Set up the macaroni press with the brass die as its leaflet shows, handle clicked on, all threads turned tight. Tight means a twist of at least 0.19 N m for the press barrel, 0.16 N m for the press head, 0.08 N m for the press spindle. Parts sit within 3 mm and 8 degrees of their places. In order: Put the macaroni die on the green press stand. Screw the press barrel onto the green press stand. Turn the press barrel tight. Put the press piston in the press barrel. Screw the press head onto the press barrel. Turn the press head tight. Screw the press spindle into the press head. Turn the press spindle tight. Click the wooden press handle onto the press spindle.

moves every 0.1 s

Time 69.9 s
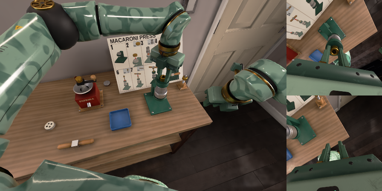C552 R565597313502594535600500495026e626548257 L522588339500600500577500436025e452526318

L500500499500519500500
L500500499500541500500
L500500498501552500500
L500500498501555500500
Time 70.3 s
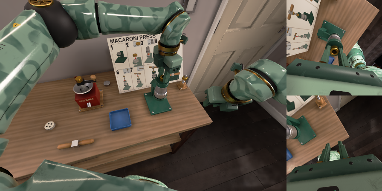C552 R565597313502594535600500495026e626548257 L522588339500600500536500407025e452525318

L500500498500556501500
L500500498501556501500
L500500498501556500500
L500500498500556500500
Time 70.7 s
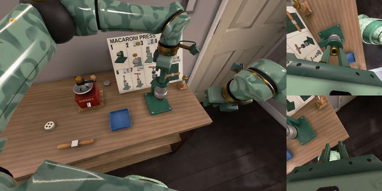C552 R565597313502594534600500495026e626548257 L521588339500600500455500411025e452522317

L500500498501555500500
L500500498501555500500
L500500498500556501500
L500500498500556501500
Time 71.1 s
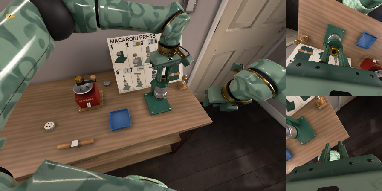C552 R565597313502594534600500495026e626548257 L522588339500600500403500474025e453520317

L500500498500556500500
L500500498500554500500
L500500498500536500500
L500499498500515500500
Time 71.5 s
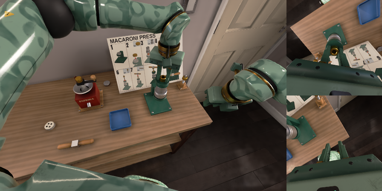C552 R565597313502594535600500495026e626548257 L522588339500600499410500544025e454519317

hold
hold
L500499498500500500510
hold
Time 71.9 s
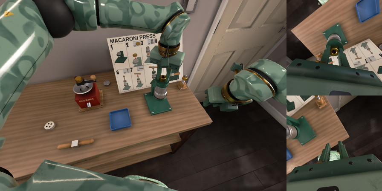C552 R565597313502594534600500495026e626548257 L522588339500600499412500547025e454519316

hold
hold
L500500500500498500500
L500500500500481500500
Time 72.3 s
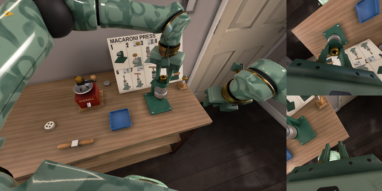C552 R565597313502594535600500495026e626548257 L522588339500600499411500547035e454519317

L500500500500460500500
L500499500500448500500
L500499500500446500500e498505501
L500499500500446500500
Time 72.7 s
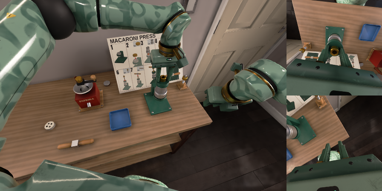C552 R565597313502594535600500495026e626548257 L522588339500600500402500479035e454520317

L499500500500446499500
L499500499500446499500
L500499499500446499500
L500499500500446500500
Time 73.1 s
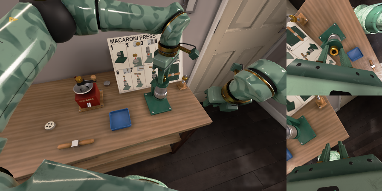C552 R565597313502594535600500495026e626549257 L522588339500600500440500420035e453522317

L500500500500446500500
L500500499500446500500
L500500499500446499500e498508502
L500500500500445499500
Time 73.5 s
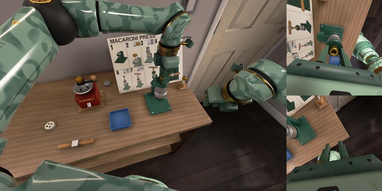C552 R565597313502594535600500495026e626548257 L522588339500600500527500404035e452524318

L499500500500445499500
L499499500500446500500
L500499499499446500500
L500500499500446500500
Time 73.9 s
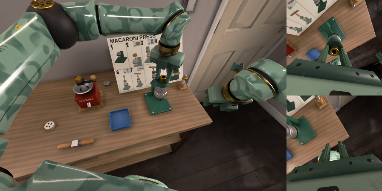C552 R565596313502594535600500495026e626548257 L522588339500600500589500454035e452526318

L500500499500446500500
L500499499500446499500
L499499500500446499500e500511502
L499500500500446500500
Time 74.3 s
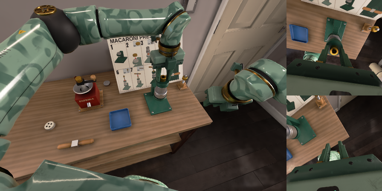C552 R565596313502594535600500495026e626548257 L522588339500600500594500534035e452530319

L500500500499446500500
L500500499500446500500
L500500499500446500500
L500500499500446499500
